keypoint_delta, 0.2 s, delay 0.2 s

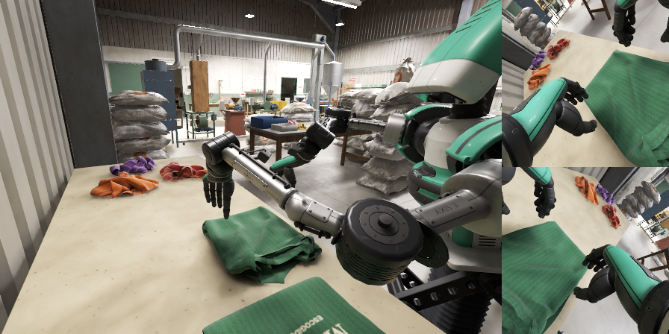R 96 302 715, -1 100 0, -76 -1 65, 50, tips 15 14 125, 21 79 125, 4 79 125, -12 79 121, -27 82 109. L -68 308 618, 0 100 0, 20 0 -98, 50, tips 15 -14 124, 21 -79 125, 4 -79 125, -13 -80 122, -28 -82 109. Base. Camera 1268, 0 29 96, 100 -1 0

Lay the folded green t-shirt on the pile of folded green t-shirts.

R500500500500500501500500501t500499500i500501501m500501500r500499500 L500500501499500503500500494t500500500i500500500m500499500r500500500l500500500 B561449508
